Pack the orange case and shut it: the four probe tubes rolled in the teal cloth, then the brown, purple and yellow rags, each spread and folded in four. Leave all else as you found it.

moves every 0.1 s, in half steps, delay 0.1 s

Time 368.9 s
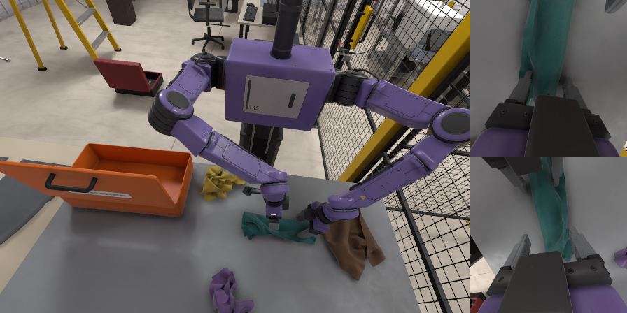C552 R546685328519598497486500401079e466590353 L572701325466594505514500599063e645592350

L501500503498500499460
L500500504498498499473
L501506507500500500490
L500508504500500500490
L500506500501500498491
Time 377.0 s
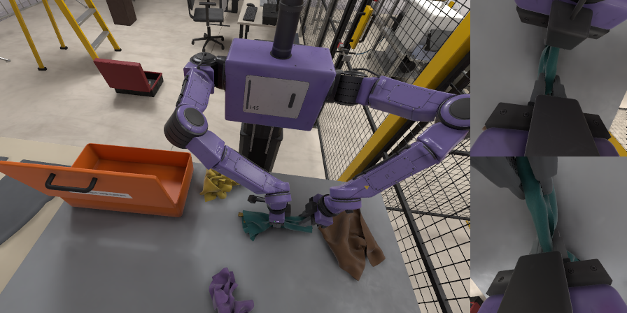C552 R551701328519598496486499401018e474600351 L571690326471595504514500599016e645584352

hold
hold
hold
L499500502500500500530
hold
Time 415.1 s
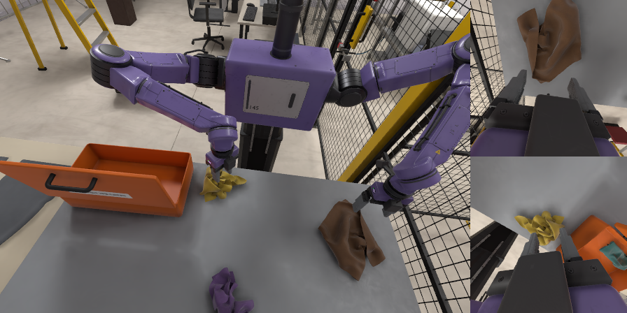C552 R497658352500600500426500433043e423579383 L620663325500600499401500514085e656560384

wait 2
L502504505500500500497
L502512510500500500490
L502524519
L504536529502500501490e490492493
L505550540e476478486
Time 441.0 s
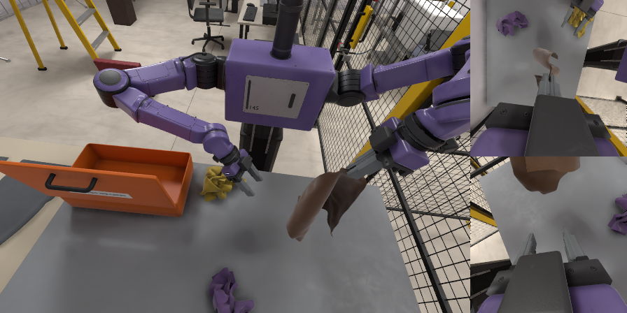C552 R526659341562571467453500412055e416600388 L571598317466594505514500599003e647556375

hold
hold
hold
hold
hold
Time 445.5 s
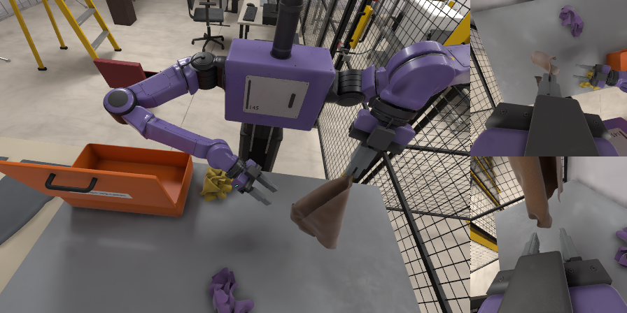C552 R539654330580543458453500412042e419614385 L571598317484594470412500548003e651561375

hold
hold
hold
hold
hold
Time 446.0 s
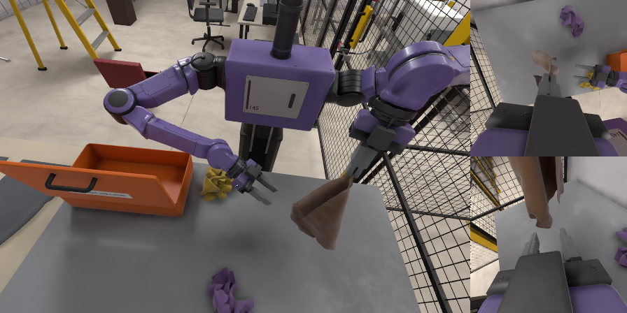C552 R539654330580543457453500412042e419614385 L571598317484594470412500547003e651561375

hold
hold
hold
hold
hold
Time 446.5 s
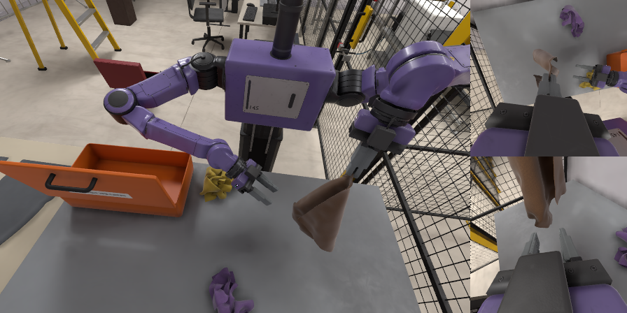C552 R539654330580543457453500412042e419614385 L571598317484594470412500547003e651561375

hold
hold
hold
hold
hold
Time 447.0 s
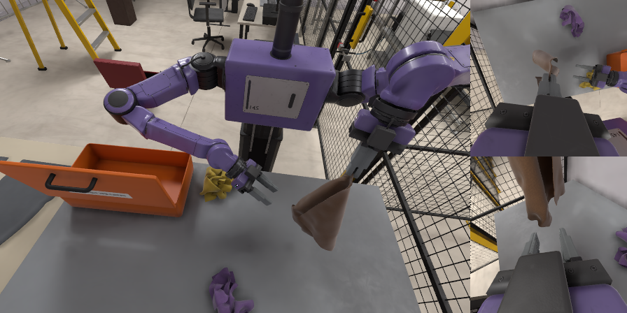C552 R539654330580543457453500412042e419614385 L571598317484594470412500547003e651561375

hold
hold
hold
hold
hold
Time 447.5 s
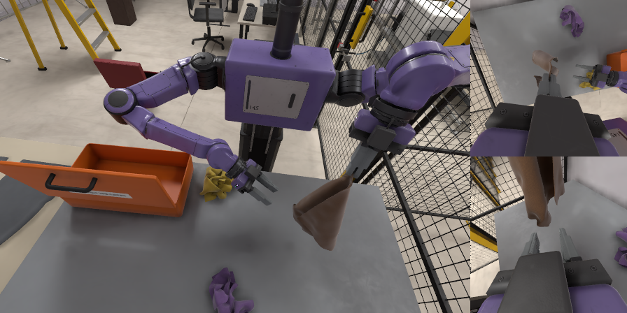C552 R539654330580543457453500412042e419614385 L571598317484594470412500547003e651561375

hold
hold
R504498497499502497500
R509496491497506496497
R519492483495512493500
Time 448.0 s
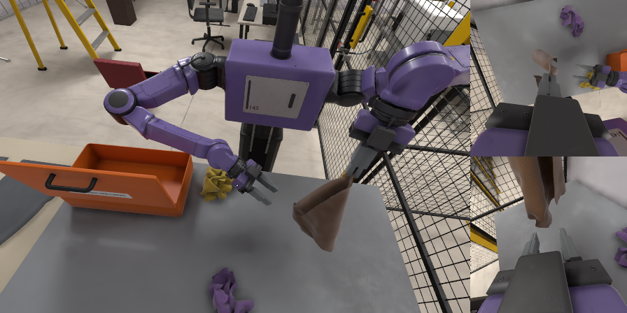C552 R539653330580542456452500412039e419615385 L571598317484594470412500547003e651561375

R528488474494518490496
R538482463492524485500
R545476453488530483500
R549476448488530483500
R552480448489526486500
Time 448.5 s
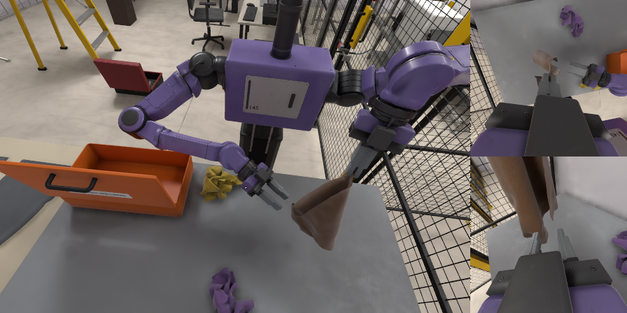C552 R548649321574530440437500422035e428633382 L571598317484594470412500547003e651561375

R547488454494516490500
R540496464
R527500476
R517500484
L497498501
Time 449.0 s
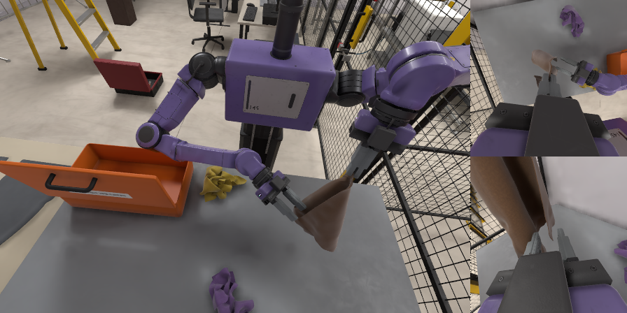C552 R556648313571526434432501427035e438640377 L571598317484594470412500547003e651561375

hold
hold
hold
hold
hold
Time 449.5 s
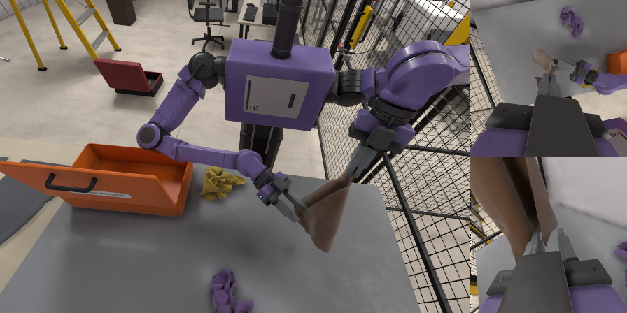C552 R556648313571526434432501427035e438640376 L571598317484594470412500547003e651561375

hold
hold
hold
hold
hold
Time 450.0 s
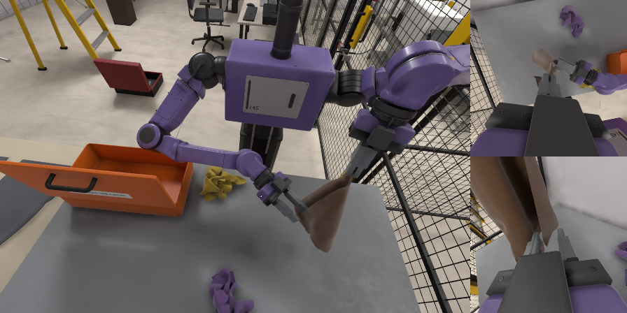C552 R556648313571526434432501427035e438640376 L571598317484594470412500547003e651561375

hold
hold
hold
hold
hold
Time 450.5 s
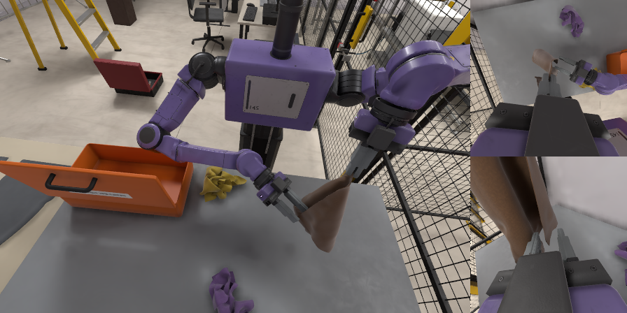C552 R556648313571526434432501427035e438640376 L571598317484594470412500547003e651561375

hold
hold
hold
hold
hold
hold
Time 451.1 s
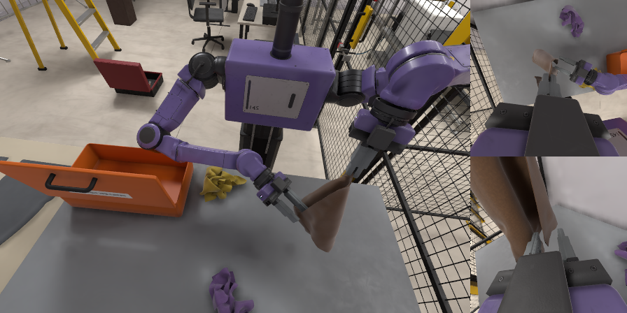C552 R556648313571526434432501427035e438640376 L571598317484594470412500547003e651561375

R502500496500500500497
R504502495
R510502489
R514504485500500500497
R519506478
R522508473
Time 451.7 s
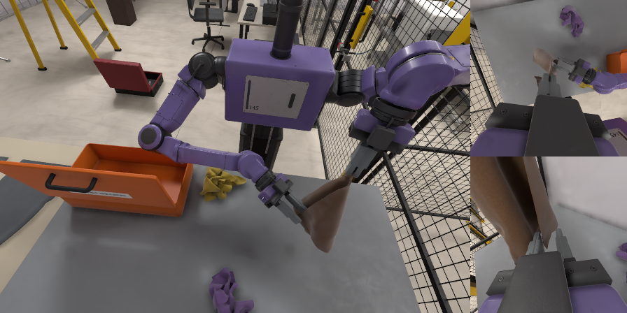C552 R558649311571526434432501427029e440640375 L571598317484594470412500547003e651561375

R521508475
R519508480
R511506486
R509502491500500500470
hold
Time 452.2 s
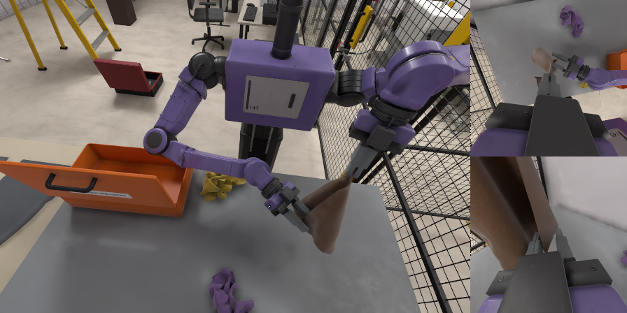C552 R562650306571526434432501427029e445641372 L571598317484594470412500547003e651561375

R504500502
R503500504
R505500504
hold
hold
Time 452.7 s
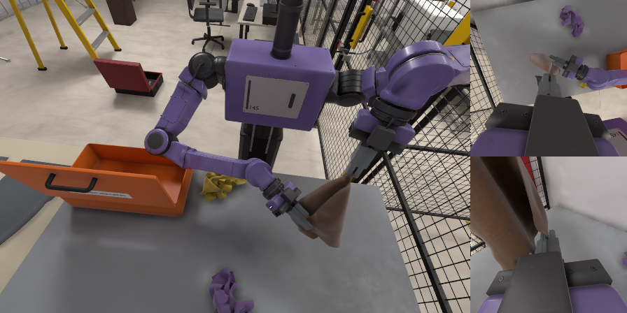C552 R563650306571526434432501427005e446641371 L571598317484594470412500547003e651561375

L500500500
hold
hold
hold
hold
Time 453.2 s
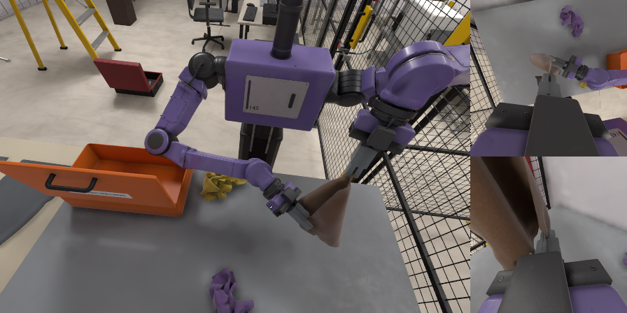C552 R563651306571526435432501427005e446641371 L571598317484594470412500547003e651561375

hold
hold
hold
hold
hold
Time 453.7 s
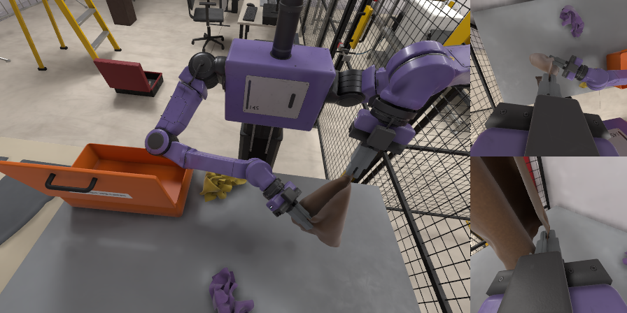C552 R563651306571526434432501427005e446641371 L571598317484594470412500547003e651561375

hold
hold
R497498501501500503500 L500502500500502500500
R494498504503496504500 L501504498500504500500
R487496500505494509500 L504508495500510500500
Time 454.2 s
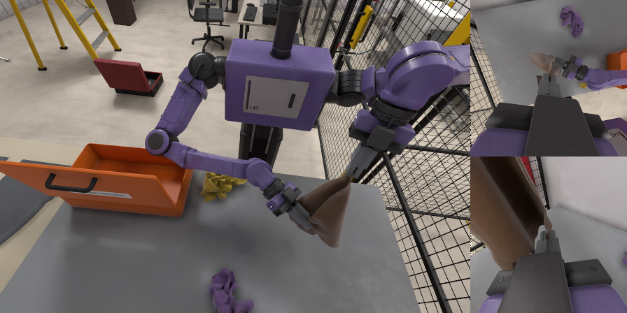C552 R563650306571526434432501427004e446641371 L571598317484594470412500547003e651561375

R480496499508492511500 L506512492500516500500
R471494499512488517500 L508518488500522500500
R464494500514488522500 L510522485501526498500
R458492500515486525500 L511526483501528498500
R458492500516486526500 L511526483501530498500
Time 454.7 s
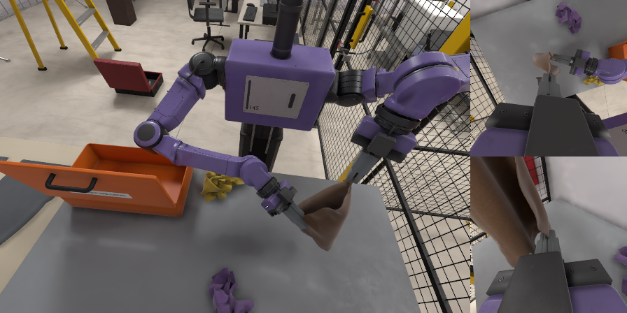C552 R557649306572539442438498422004e439624367 L572602314480594473420500560003e654565373

R456490499519486525500 L510526485501530498500
R456490499519486525500 L510526485501530498500
R456490499516482526500 L510524485501530498500
R456490499516484526500 L511524483501532498500
R458488500518486527500 L510524485501532498500
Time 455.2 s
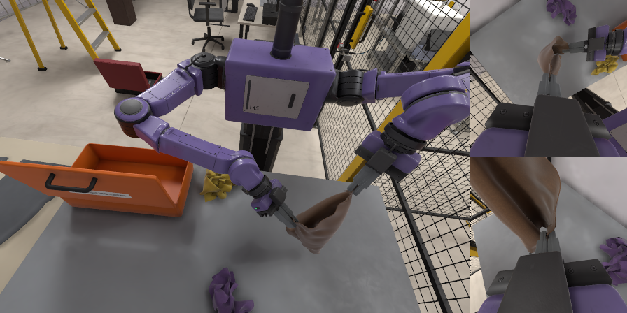C552 R548648306568559456447498415005e435602366 L575608310475595480437500578003e655570370

R460486500516486526500e498458504 L510526485500530500500
R462484501515486525500e502472501 L508526484500530500500e504524487
R464482500514484527500 L505526485501530498500e500522482
R469478500512484526500 L503526484499530497500
R470476501511484528500 L503526486499530497500
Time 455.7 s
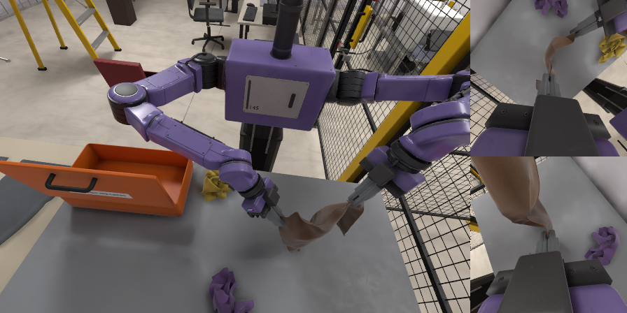C552 R538644306559576471457499410005e436594366 L576614307472595487458500591003e655575367

R471474499511484528500 L501526485499530497500
R473470500508484529500 L501526485502530496500
R475470501508484529500 L498526486502530496500
R476468499509484527500 L498526486501530498500
R476470499509484527500 L498526486499530497500
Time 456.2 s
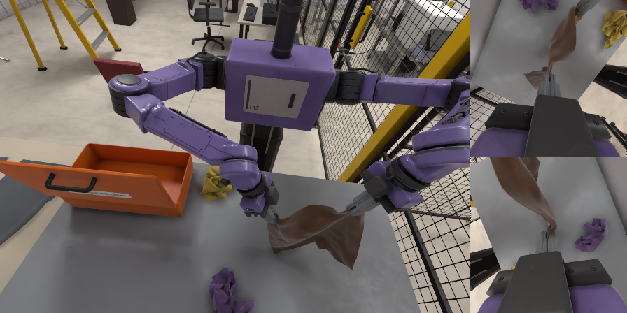C552 R532638306544588483469497405005e441586364 L577620303472596494480500598003e653577362

R476468499508484529500 L501524485499530497500
R474470499508486529500e534472490 L501524485499530497500
R474470499507486528500 L500524487501530498500
R479474498507488523500 L500522487501526498500
R480478499506490519500 L499518488501522498500
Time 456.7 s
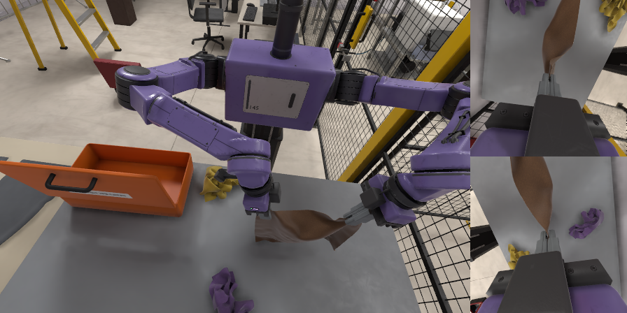C552 R527631306526596493481498402005e448579362 L577626300473596501504500600003e650579358

R487484500505492513500 L499512493498514499500
R491488500503494508500 L500508496498510499500
R497494501502496505500
hold
hold
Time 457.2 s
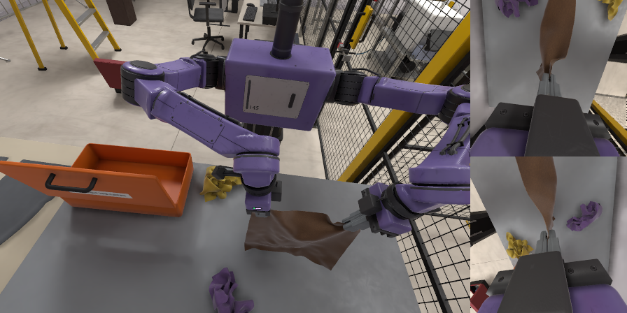C552 R524628306518598497486500401005e451577362 L576628298474597503514500599003e649579357

R500500500
hold
hold
hold
hold
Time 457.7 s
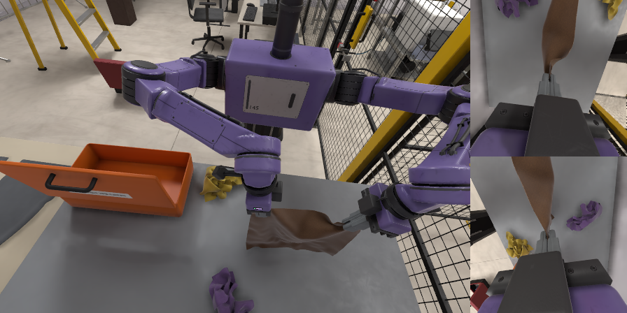C552 R524628306517598497486500401005e451577362 L576628298474597503514501599003e649579357

hold
hold
hold
hold
hold
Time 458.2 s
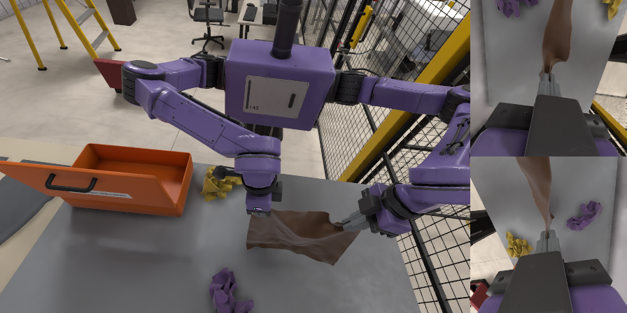C552 R524628306517598497486500401005e451577362 L576628298474597503514501599003e649579357

hold
hold
hold
hold
hold
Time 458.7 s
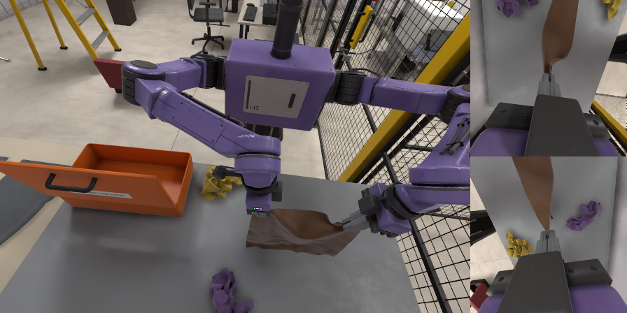C552 R524628306517598497485500401005e451577362 L576628298474597503514501599003e649579357

hold
hold
hold
hold
hold
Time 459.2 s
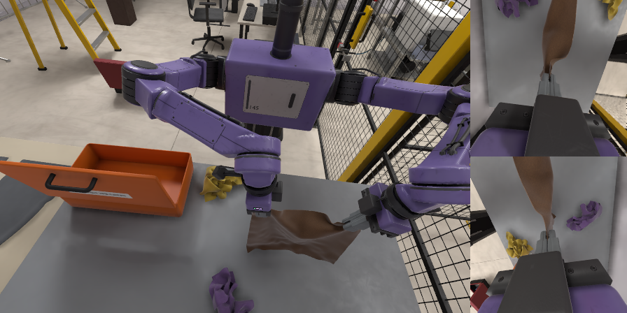C552 R524628306517598497486500401005e451577362 L576628298474597503514501599003e649579357

hold
hold
hold
hold
hold
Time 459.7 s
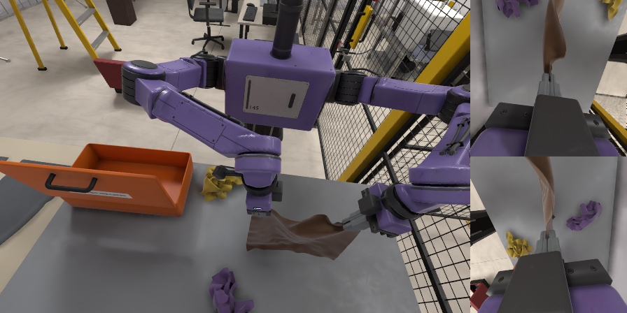C552 R524628306517598497486500401005e451577362 L576628298474597503514501599003e649579357

hold
hold
hold
hold
hold
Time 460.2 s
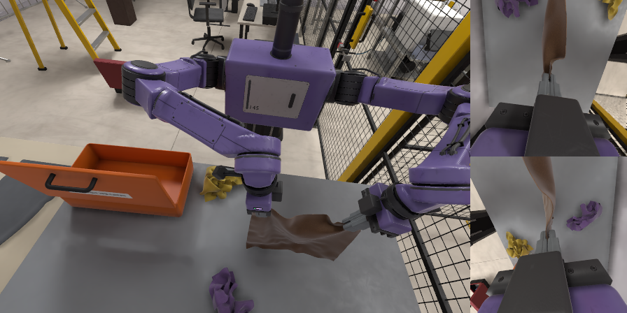C552 R524628306517598497486500401005e451577362 L576628298474597503514501599003e649579357

hold
hold
hold
hold
hold
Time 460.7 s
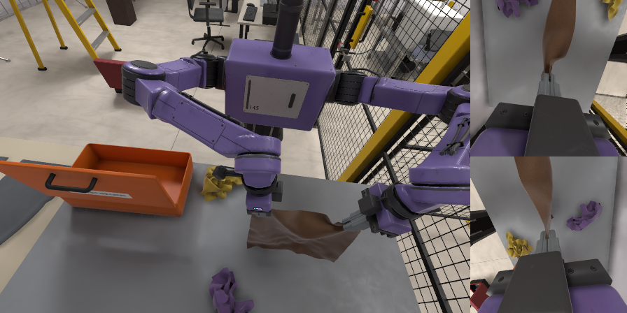C552 R524628306517598497486500401002e451577362 L576628298474597503514501599003e649579357

hold
hold
hold
hold
hold
